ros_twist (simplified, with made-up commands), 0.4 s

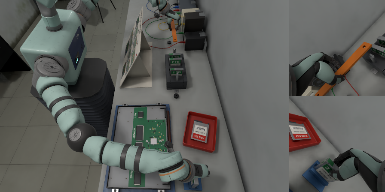R 649 -539 75, 0 0 -100, 100 2 0, 11, tips 13 25 104, 20 49 105, 5 49 105. L 613 234 156, 0 0 -100, -100 -2 0, 17, tips 13 -23 105, 20 -54 105, 6 -53 106. Base. Camera 532 -664 743, -10 58 -81, 99 4 -9

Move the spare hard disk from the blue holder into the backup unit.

right_twist: {linear: {x: -0.004, y: 0.072, z: 0.101}, angular: {x: 0.01, y: -0.01, z: 0.21}}
right_gripper: {position: 0.000}
right_thumb: {thumb_x: 0.000, thumb_y: 0.000, thumb_z: 0.000}
right_index: {index_x: -0.001, index_y: -0.005, index_z: -0.001}
right_middle: {middle_x: 0.000, middle_y: -0.003, middle_z: 0.000}
left_twist: {linear: {x: 0.001, y: -0.001, z: 0.000}, angular: {x: 0.00, y: 0.00, z: 0.00}}
left_gripper: {position: 0.002}
left_thumb: {thumb_x: 0.000, thumb_y: 0.000, thumb_z: 0.000}
left_index: {index_x: 0.000, index_y: 0.000, index_z: 0.000}
left_middle: {middle_x: 0.000, middle_y: 0.000, middle_z: 0.000}
cmd_vel: {linear: {x: 0.000, y: 0.000}, angular: {z: 0.000}}
